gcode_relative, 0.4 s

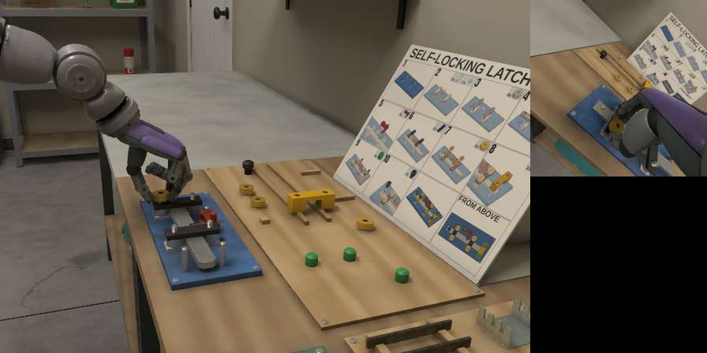R 257 549 45, -1 -1 -100, 34 94 -1, 19, tips 14 31 121, 24 65 123, 6 65 123, -8 28 65, -17 31 56. Base. Camera 920 86 376, -64 68 -35, 72 69 3

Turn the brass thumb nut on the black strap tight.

G91 G1 X0.6 Y1.3 Z0.0 A0.2 B-0.3 C-41.0 S4.4
